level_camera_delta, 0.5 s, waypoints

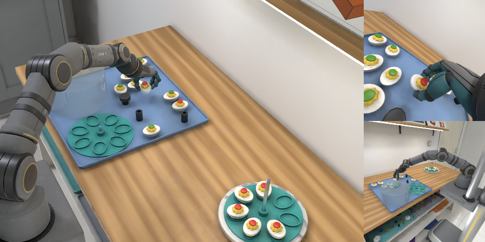R -118 964 1338, -9 98 19, 90 0 44, 32, tips 13 16 104, 20 61 105, 6 61 105. Base. Camera 1021, 0 64 77, 100 0 0

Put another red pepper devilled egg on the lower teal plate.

R577453406499534500497t500502499i500499500m500499500 B500500500
